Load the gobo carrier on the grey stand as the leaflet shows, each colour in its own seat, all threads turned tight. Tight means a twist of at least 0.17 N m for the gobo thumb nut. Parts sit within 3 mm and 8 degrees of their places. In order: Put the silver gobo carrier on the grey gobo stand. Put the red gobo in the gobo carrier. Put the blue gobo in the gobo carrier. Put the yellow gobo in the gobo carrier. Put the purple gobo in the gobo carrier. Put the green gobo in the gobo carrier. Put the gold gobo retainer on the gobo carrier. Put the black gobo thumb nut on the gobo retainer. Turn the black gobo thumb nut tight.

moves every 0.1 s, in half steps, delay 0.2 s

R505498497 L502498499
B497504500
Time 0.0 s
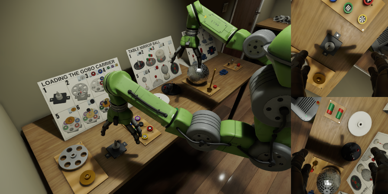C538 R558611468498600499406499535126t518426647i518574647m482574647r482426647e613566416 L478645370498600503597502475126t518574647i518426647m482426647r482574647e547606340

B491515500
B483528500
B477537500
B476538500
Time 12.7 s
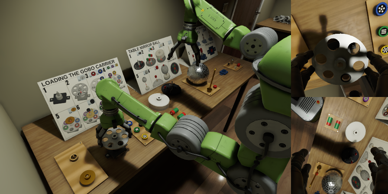C538 R551601456498600499409499541126t518426647i518574647m482574647r482426647e602560401 L469655375500600500592500538109t519564648i518439647m482439647r482564647e532602330

hold
hold
L501510498504500501500i501527501m501528502r501468502
L501524498506500502500i501527501m501528502r501468502
L501530496i501527501m501528502r501468502
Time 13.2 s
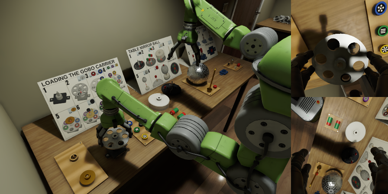C538 R551601456498600499409499541126t518426647i518574647m482574647r482426647e602560401 L469655375500600500593500538109t519564648i518439647m482439647r482564647e532602330

L501530496i501527502m501528502r501468502
L502530499i501527502m501528502r501468502
L502528499i501527502m501528502r501468502
L504522499t498485502i501527502m501528502r501468502
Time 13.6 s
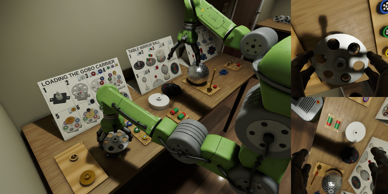C538 R551601456498600499409499541126t518426647i518574647m482574647r482426647e602560401 L469662375500600502593499538109t519564648i518439647m482439647r482564647e533606329

L504514499501500502500i501527501m501528502r501468502
L502506499i501527501m501528502r501468502
Li501527501m501528502r501468502
Li501527502m501528502r501468502
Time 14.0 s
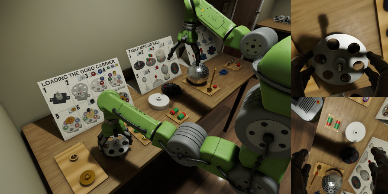C538 R551601456498600499409499541126t518426647i518574647m482574647r482426647e602560401 L469667375499600502593500538109t518564648i518439647m482438647r482564647e533608329

Li501527502m501528502r501468502
Li501527502m501528502r501468502
Li501527501m501528502r501468502
Lt499486502i501527501m501528502r501468502
L502498501i501527501m501528502r501468502
Li501527502m501528502r501468503
Li501527502m501528502r501468503
Li501527502m501528502r501468502
Li501527502m501528502r501468502
L502498499t500493501i501513502m501514502r501484502
Lt500501500i500501500m500501500r500500501
Li500499500m500499500r500501500
Lt500501500i500499500m500498500r500501500
Lt500501500i500498500m500498500r500501500
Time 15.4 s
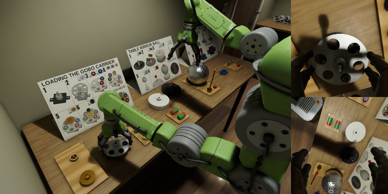C538 R551601456498600499409499541126t518426647i518574647m482574647r482426647e602560401 L469668375499600502593500538112t518565648i518438647m482437647r482566647e533609329

Lt500502500i500498500m500498500r500502500
Lt500503500i500497500m500497500r500503500
Li500497500
Li500497500m500497500r500501500
Lt500500499i500498500
L502488499t500500499i500498500
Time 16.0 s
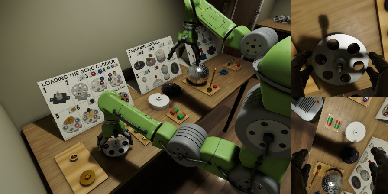C538 R551601456498600499409499541126t518426647i518574647m482574647r482426647e602560401 L469668375499600502593500538120t518569648i518433647m482432647r482569647e533609329

L502470499
L502462499
L502468499
L502478499
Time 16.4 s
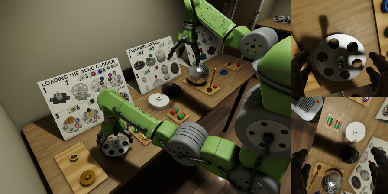C538 R551601456498600499409499541126t518426647i518574647m482574647r482426647e602560401 L469664375499600503593500538123t518569647i518430647m482431647r482569647e533607329

L502488499
hold
hold
hold
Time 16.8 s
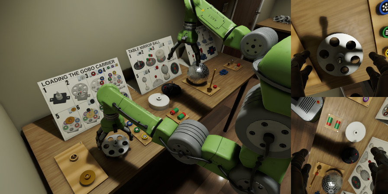C538 R551601456498600499409499541126t518426647i518574647m482574647r482426647e602560401 L469660375499600503593500538123t518569647i518430647m482431647r482569647e533605329

R505494497e499492504 L502494499e497494503
R505480497e499480504 L502480499e497480503
R505464497e499464504 L502464499e497466503
R505454497e497454503 L502452499e497458503
R505448495e497450503 L503448497e497454503
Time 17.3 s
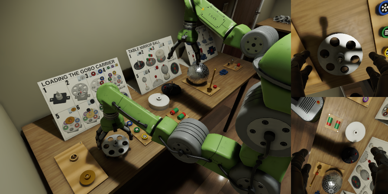C538 R551599456498600499409499541126t518426647i518574647m482574647r482426647e602557401 L469658375499600502593500538123t518569647i518430647m482431647r482569647e533603329

R505452495e497454503 L502450499e497454503
R503462497e497462503 L504462499e497458503
R502478499e497476503 L504478499e497474503
Re499490504 L502492499
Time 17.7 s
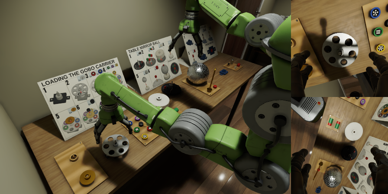C538 R551589456498600499409499541126t518426647i518574647m482574647r482426647e603547401 L468648375499600502593500538123t518569647i518430647m482431647r482569647e533593329

R505500497
hold
hold
hold
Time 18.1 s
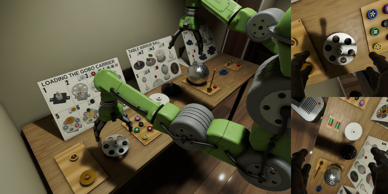C538 R551586456498600499409499541126t518426647i518574647m482574647r482426647e602544401 L469645375499600502593500538123t518569647i518430647m482431647r482569647e533590329

L515498506503492505500t500494500i500505500m500505500r500495500
L528500518505482512500t500488500i500510500m500511500r500489500
L541504530508474517500t500488500i500511500m500511500r500489500
L552506537511466520500t500492500i500510500m500511500r500489500
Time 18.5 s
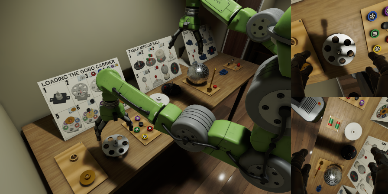C538 R551586456498600499409499541126t518426647i518574647m482574647r482426647e603544401 L470645376496600504591502542117t518566647i518433647m482434647r482566647e534591329

L562510544516460523500t500495500i500510500m500511500r500489500
L569514550520456524500t500496500i500510500m500511500r500489500
L573518552525456524500t500495500i500510500m500511500r500489500
L573522552525458524500t500494500i500510500m500511500r500489500
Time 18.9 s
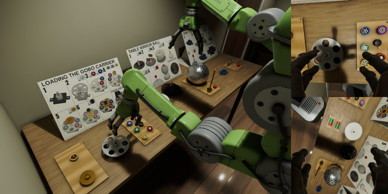C538 R551586456498600499409499541126t518426647i518574647m482574647r482426647e603544401 L481648386478597509575511565092t518555647i518446647m482448647r482552647e546598325

L573530552527460522500t500492500i500511500m500512500r500489500
L571536551528464518500t500492500i500511500m500512500r500488500
L562540544523472515500t500491500i500512500m500512500r500488500
L549540532516480509500t500492500i500511500m500505500r500495500
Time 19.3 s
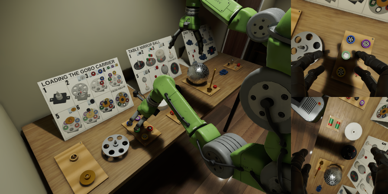C538 R551586456498600499409499541126t518426647i518574647m482574647r482426647e602544401 L496653398458589517549507587072t518547647i518459647m482461647r482539647e557607319

L531530521511490505500t500490500i500506500m500505500r500495500
L518520511t500489500i500504500
L509512505t500497499i500506498m500508498r500492498
L506506500t500499500i500502500m500501500r500498500
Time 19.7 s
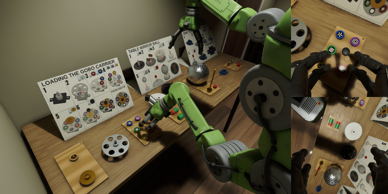C538 R551586456498600499409499541126t518426647i518574647m482574647r482426647e602544401 L505661405449584520538501593050t518535647i518469647m482470647r482531647e559612318

Lt500499500i500501500m500501500r500499500e498512506
L502500499500498500500t500493499i500506499m500504499r500495499
Lt500498500i500499500m500499500r500501500
Lt500498500m500498500
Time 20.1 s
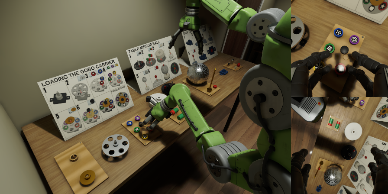C538 R551586456498600499409499541126t518426647i518574647m482574647r482426647e602544401 L505662405450584520538500593043t518532647i518472647m482473647r482527647e560613318

L502500499500502500500
L504516499502504501500
L506534500502506501500
L506534500500506500500
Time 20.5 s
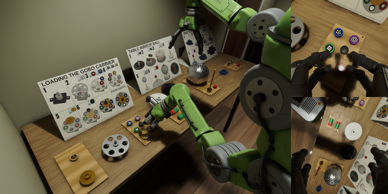C538 R551586456498600499409499541126t518426647i518574647m482574647r482426647e602544401 L505663405450584520538500592041t518528646i518472647m482472646r482528646e559614318

L504524499
L502512499
hold
hold
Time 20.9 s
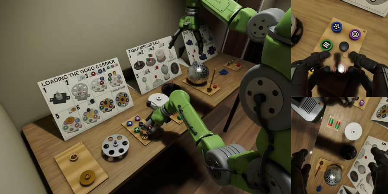C538 R551586456498600499409499541126t518426647i518574647m482574647r482426647e602544401 L506670405450584522541500591041t518528646i518472647m482472646r482528646e560616317

hold
Lt500496500i500505500m500504500r500495500
hold
Lt500496500i500505500m500504500r500495500
Lt500496500i500504500m500504500r500496500
Li500504499m500504499r500496499
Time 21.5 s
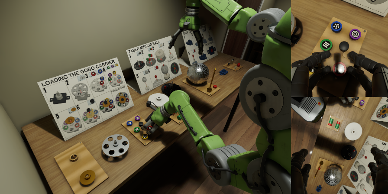C538 R551586456498600499409499541126t518426647i518574647m482574647r482426647e602544401 L506670405450584522541500591035t518525646i518475647m482474646r482525647e560616317

Lt500494498i500510497m500509497r500491497
Lt500492497i500514495m500514496r500486495
Lt500492497i500513496m500514496r500486495
L501490498i500507498r500486496
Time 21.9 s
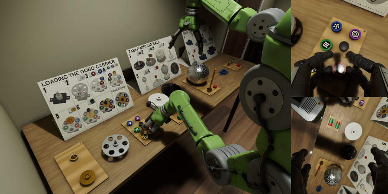C538 R551586456498600499409499541126t518426647i518574647m482574647r482426647e602544401 L506670405450584522541500591025t518521646i518480646m482478646r482521646e560616317

L497476495500498500500t500506503i500489504m500500501r500500501
L486466484501490498500
L469462469501482498500m500501501r500500501
L453466454499474498500i500496501
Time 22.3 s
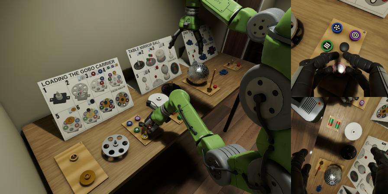C538 R551586456498600499409499541126t518426647i518574647m482574647r482426647e602544401 L506668405450584522540500592009t518515644i518490643m482478646r482521646e560615317

L440470442498468499500
L432476433498464499500m500503500
L429484428499462502500r500498499
L433492434499464502500m500503499
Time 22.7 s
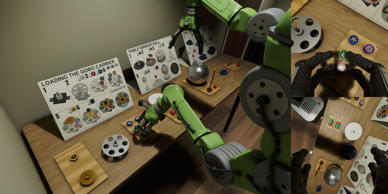C538 R551586456498600499409499541126t518426647i518574647m482574647r482426647e602544401 L496660395448585513523499597025t518521647i518479646m482478647r482522647e559613317

L443496443499472504500r500497499
L458500457499482504500
L474502474499490502500
L486502484499494502500m500503499r500496499
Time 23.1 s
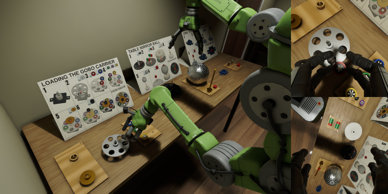C538 R551586456498600499409499541126t518426647i518574647m482574647r482426647e602544401 L481659381447585500498499600026t518521647i518479646m482478647r482523647e557613317

L494500490
L499500496
Lr500496499
L502498499m500503498
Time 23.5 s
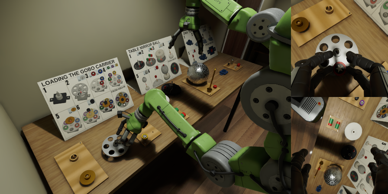C538 R551586456498600499409499541126t518426647i518574647m482574647r482426647e602544401 L476659377446584497493499600026t518521647i518479646m482478647r482522647e556613317

Lr500495499
hold
hold
L505506497500498500500m500504499
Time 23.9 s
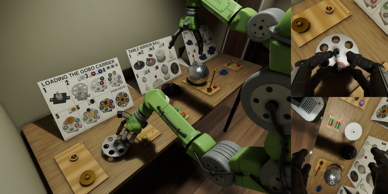C538 R551586456498600499409499541126t518426647i518574647m482574647r482426647e602544401 L476659377446584497493500600026t518521647i518479646m482478646r482522647e556613317

L505514497500496500500r500495498
L504514499500496500500
L502508501
L502502499m500505500
